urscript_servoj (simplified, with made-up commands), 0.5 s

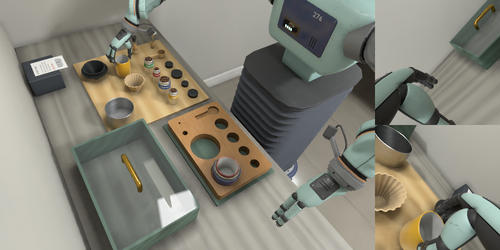R joints 34 70 -32 95 74 -60 42, 548 -390 851, 0 0 -100, 100 8 0, 50, tips 13 6 105, 18 69 105, 3 68 105. L joints 46 101 -39 118 91 -63 61, 480 381 1000, 0 0 -100, -100 0 0, 81, tips 13 10 103, 18 -89 104, 3 -89 105. Torso joints 232. Base. Camera 815 417 1529, -37 -49 -79, -85 53 8
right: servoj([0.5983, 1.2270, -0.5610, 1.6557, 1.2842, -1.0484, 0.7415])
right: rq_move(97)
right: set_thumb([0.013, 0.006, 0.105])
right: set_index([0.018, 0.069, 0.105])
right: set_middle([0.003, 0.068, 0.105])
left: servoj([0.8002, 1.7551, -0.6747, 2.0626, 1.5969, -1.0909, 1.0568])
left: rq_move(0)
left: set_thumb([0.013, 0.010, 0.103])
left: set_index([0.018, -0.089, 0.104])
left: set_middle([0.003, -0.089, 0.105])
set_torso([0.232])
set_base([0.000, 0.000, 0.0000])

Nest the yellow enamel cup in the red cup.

right: servoj([0.7255, 1.2675, -0.5720, 1.8534, 1.3619, -1.2703, 0.9662])
right: rq_move(144)
right: set_thumb([0.014, 0.023, 0.104])
right: set_index([0.018, 0.058, 0.104])
right: set_middle([0.003, 0.061, 0.104])
left: servoj([0.8004, 1.7542, -0.6749, 2.0618, 1.5968, -1.0912, 1.0566])
set_base([0.000, 0.000, -0.0001])
